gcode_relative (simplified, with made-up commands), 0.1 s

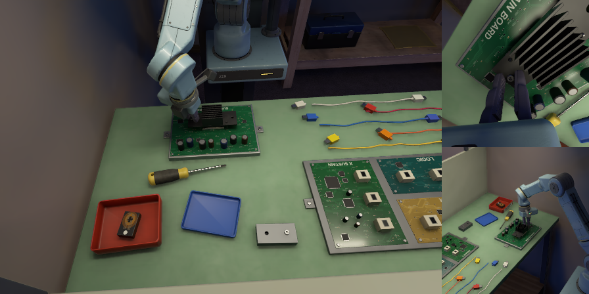R 550 -142 53, -19 13 -97, 54 84 1, 15. Camera 1055 -79 570, -61 1 -79, 5 100 -3

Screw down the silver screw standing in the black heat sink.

G91 G1 X-1.3 Y0.9 Z-0.6 A-0.9 B-2.5 C10.4 S15.2
